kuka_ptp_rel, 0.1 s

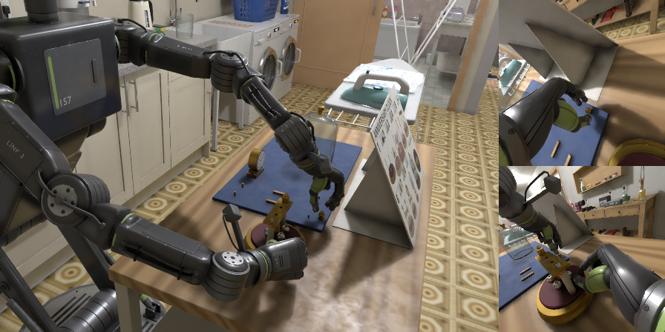R joints 57 7 -33 26 107 -60 -34, 636 -12 44, -25 80 -54, 88 42 21, 0, tips 18 38 124, 16 57 126, 6 44 75, -10 40 66, -21 39 59. L joints 84 10 -100 49 55 -79 96, 668 165 54, -1 0 -100, -64 -77 0, 26, tips 15 -26 124, 24 -67 126, 6 -67 125, -10 -40 66, -22 -39 60. Torso joints 441. Base. Camera 814 -677 596, -34 81 -47, 91 41 6

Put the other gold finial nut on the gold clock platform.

R: GRIP(4.9)
L: PTP_REL {A1 -0.09, A2 -0.02, A3 -0.01, A4 -0.11, A5 -0.04, A6 0.10, A7 -0.01}
